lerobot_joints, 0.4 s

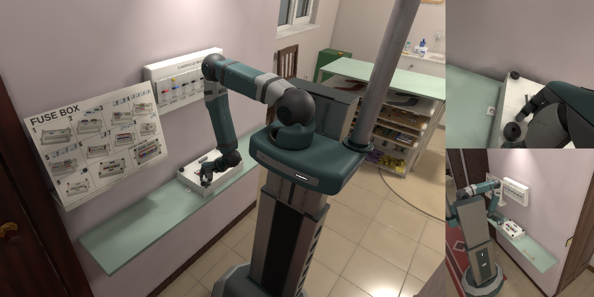R joints 93 77 126 -64 22, 52 -370 79, 24 -12 -96, -35 -94 3, 22, tips 15 21 124, 15 73 125, 6 43 74. Torso joints 888. Base. Camera 754 339 936, -63 -54 -56, -66 75 3
{"j1.pos": 93.2, "j2.pos": 77.2, "j3.pos": 125.9, "j4.pos": -64.3, "j5.pos": 22.1, "grip.pos": 23, "thumb_x.pos": 14.9, "thumb_y.pos": 21.3, "thumb_z.pos": 124.0, "index_x.pos": 15.1, "index_y.pos": 72.8, "index_z.pos": 125.4, "middle_x.pos": 6.2, "middle_y.pos": 43.3, "middle_z.pos": 73.9, "t1.pos": 887.8, "forward.pos": 0.0, "left.pos": 0.0, "turn_left.pos": 0.0}

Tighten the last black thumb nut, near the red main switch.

{"j1.pos": 90.6, "j2.pos": 74.0, "j3.pos": 125.6, "j4.pos": -58.3, "j5.pos": -4.5, "grip.pos": 23, "thumb_x.pos": 14.4, "thumb_y.pos": 20.9, "thumb_z.pos": 124.1, "index_x.pos": 14.9, "index_y.pos": 73.0, "index_z.pos": 125.6, "middle_x.pos": 6.3, "middle_y.pos": 44.1, "middle_z.pos": 73.3, "t1.pos": 887.8, "forward.pos": 0.2, "left.pos": 0.0, "turn_left.pos": 0.0}
